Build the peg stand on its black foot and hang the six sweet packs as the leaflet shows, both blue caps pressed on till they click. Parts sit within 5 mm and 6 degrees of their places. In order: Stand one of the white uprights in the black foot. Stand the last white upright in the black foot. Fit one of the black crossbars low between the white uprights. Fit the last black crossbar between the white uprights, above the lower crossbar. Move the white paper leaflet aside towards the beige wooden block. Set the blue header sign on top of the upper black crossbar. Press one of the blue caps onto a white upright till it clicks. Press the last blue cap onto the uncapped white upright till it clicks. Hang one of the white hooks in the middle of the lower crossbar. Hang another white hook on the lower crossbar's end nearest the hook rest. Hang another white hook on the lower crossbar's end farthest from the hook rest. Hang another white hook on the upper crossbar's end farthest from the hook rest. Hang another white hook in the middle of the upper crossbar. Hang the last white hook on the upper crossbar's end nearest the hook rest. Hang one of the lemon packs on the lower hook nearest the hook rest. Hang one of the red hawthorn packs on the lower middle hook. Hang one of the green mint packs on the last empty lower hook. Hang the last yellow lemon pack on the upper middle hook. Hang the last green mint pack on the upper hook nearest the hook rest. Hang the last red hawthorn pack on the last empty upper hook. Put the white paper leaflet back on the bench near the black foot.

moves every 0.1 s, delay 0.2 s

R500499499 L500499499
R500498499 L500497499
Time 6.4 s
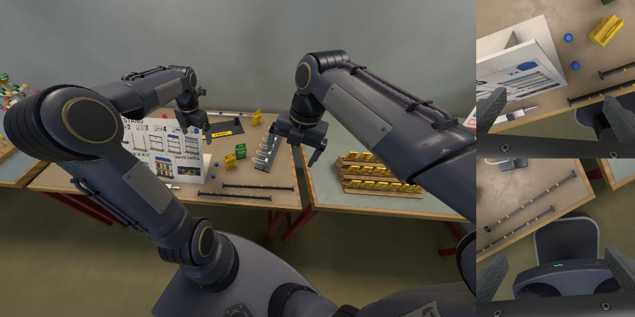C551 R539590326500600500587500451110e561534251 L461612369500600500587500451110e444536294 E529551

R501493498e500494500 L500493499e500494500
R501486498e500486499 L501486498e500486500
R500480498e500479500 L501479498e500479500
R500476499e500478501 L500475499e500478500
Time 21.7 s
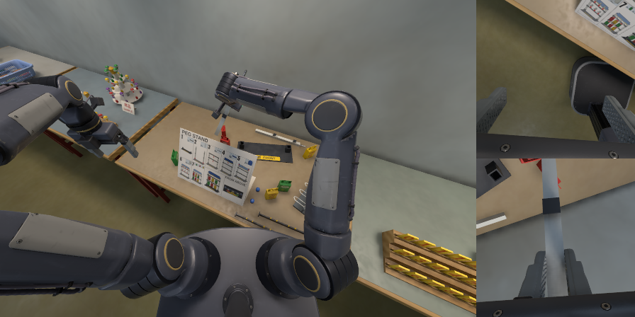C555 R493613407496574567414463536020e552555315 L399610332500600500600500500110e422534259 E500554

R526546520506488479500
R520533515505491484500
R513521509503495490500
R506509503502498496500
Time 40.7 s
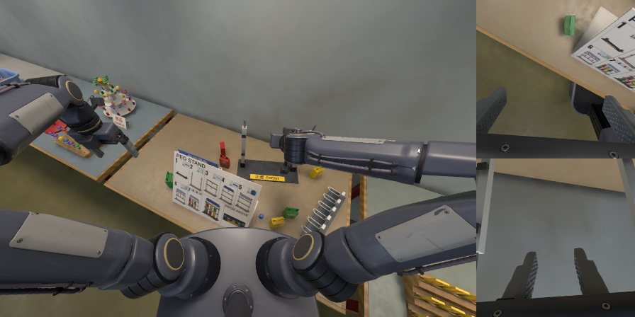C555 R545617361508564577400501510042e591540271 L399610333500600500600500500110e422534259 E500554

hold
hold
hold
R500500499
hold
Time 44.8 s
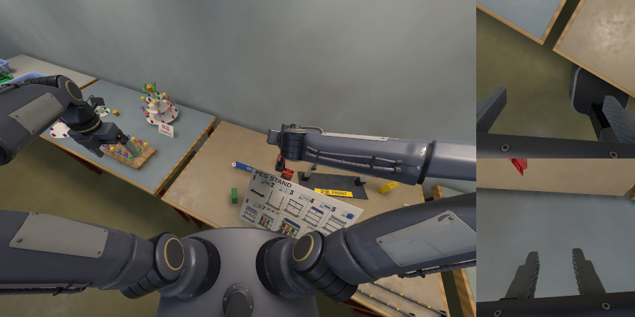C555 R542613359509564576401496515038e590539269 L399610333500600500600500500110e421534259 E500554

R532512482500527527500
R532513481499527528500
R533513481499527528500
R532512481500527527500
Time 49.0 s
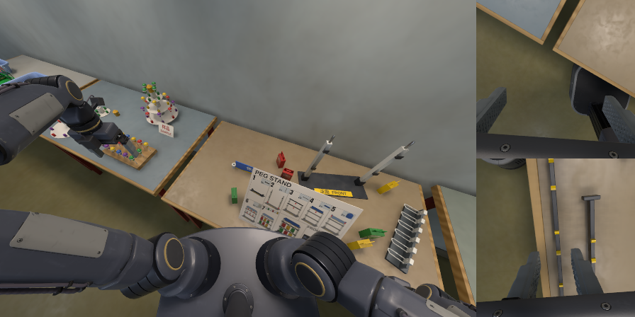C555 R626691233499600500541500591035e600564206 L399610333500600500600500500110e421534260 E500554

hold
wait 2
R500506500500500499500
R500512501500500499482
R500520501
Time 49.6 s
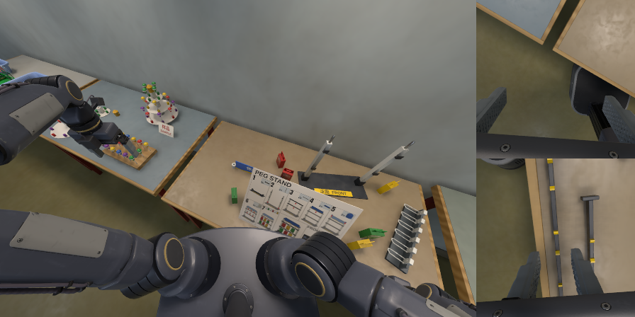C555 R626691234499600500541500591035e600564206 L399610333500600500600500500110e421534260 E500554

R501524501500501500500e512525489
R500527500e509532483
R500524500e505531482
R500519500500500499500e502525485
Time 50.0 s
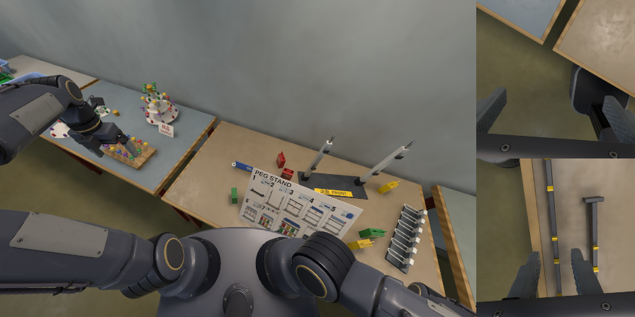C555 R626699234500600500541500591032e605571205 L399610333500600500600500500110e421534260 E500554

R501511500e500516490
Re499508494
hold
hold
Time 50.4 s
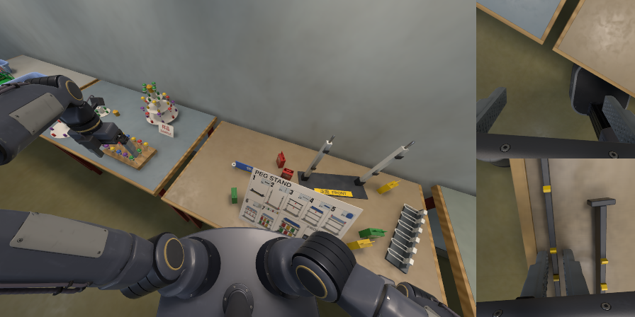C555 R626706234500600500541500591017e606581199 L399610333500600500600500500110e421535260 E500554

R499500500500500500484
hold
hold
hold
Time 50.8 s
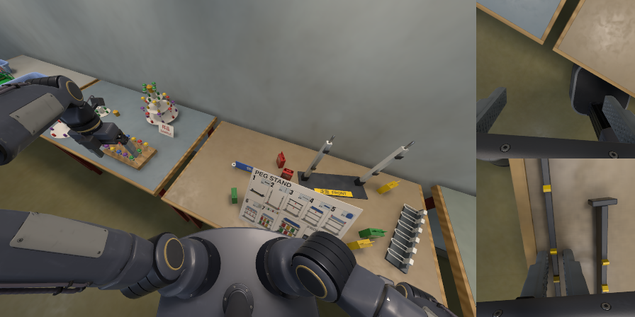C555 R626707234501600500541500591017e606582198 L399610333500600500600500500110e421534260 E500554

hold
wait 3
R500496500
R500490500
R500481501
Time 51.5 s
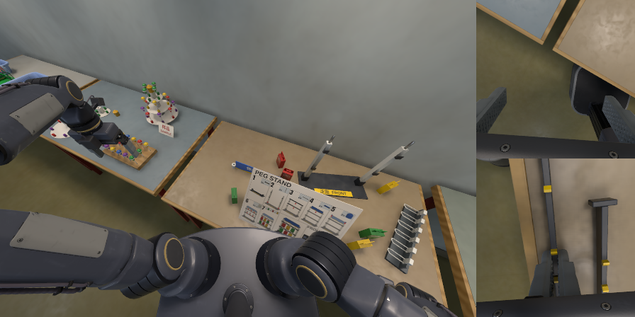C555 R626707234501600500541500591006e606582198 L399610333500600500600500500110e421534260 E500554

R500473504
R502463513500499500500
R504456523
R505451531500498500500
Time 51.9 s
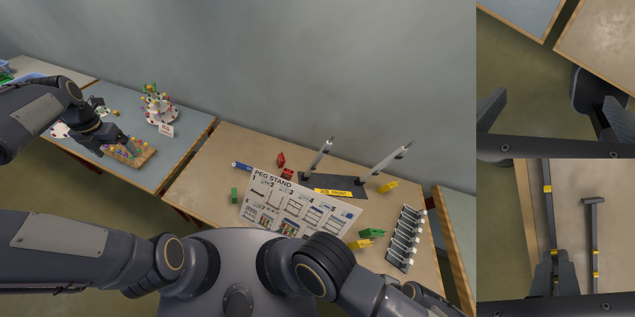C555 R626699235501600500541500591006e603575200 L399610333500600500600500500110e421534260 E500554

R505449534500498500500
R506447537500497501500
R506446537
R506448536501498500500
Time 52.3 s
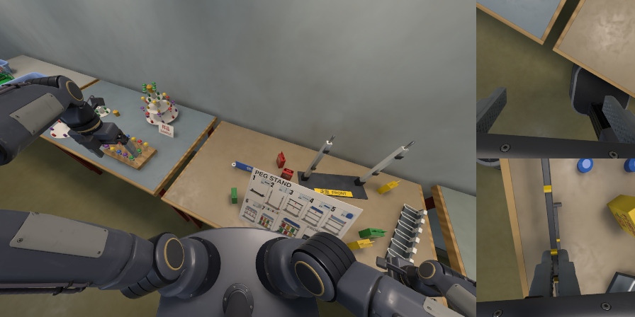C555 R628681246501600500540500592006e598561207 L399610333500600500600500500110e421534260 E500554

R507447537501498500500
R507448537500498500500
R507448536500498500500
R507449536500498500500
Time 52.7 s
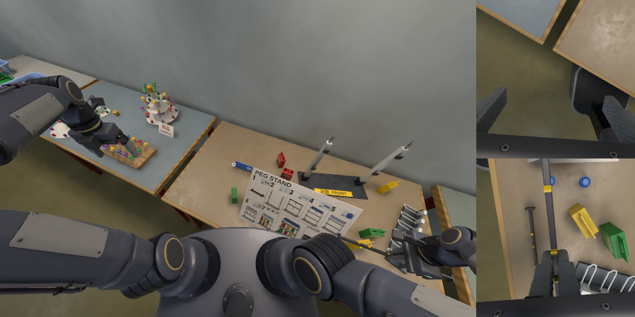C555 R631656263500600500536500593006e592550215 L399610333500600500600500500110e421534260 E500554

R506451538501497500500
R505461543501496500500
R503473547500495500500
R500488545500494500500
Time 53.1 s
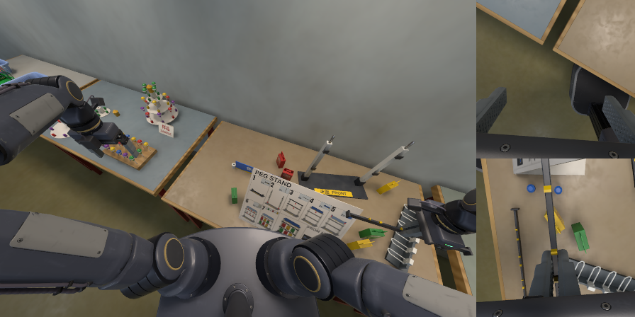C555 R633636279500600500532500595006e589545222 L399610333500600500600500500110e421534260 E500554

R499499541500494500500e505491541
R499504535501495500500e509498532
R499506535501496500500e525512516
R500511536501496500500e542528505
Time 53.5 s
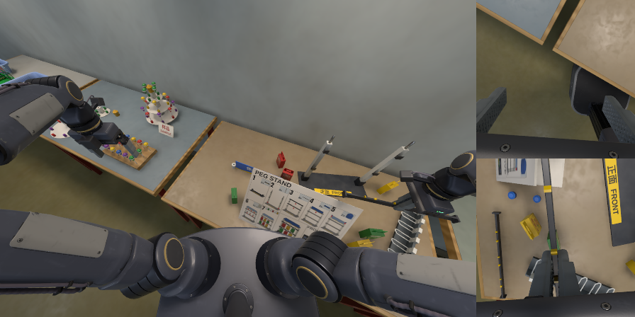C555 R634632297500600499524501597006e593541237 L399610333500600500600500500110e421534260 E500554

R499516538500495500500e549536508
R500522543500495500500e547538519
R500528549500496499500
R500533553501497500500
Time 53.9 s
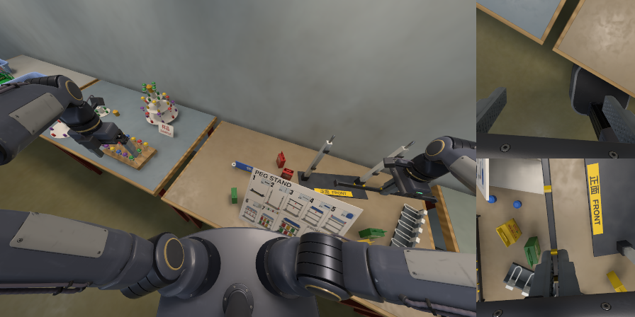C555 R633636310499600500519501598006e607550242 L399610333500600500600500500110e421534260 E500554

R500535555501496500500
R501533553501496500500
R500531550501497499500
R500525540501498499500
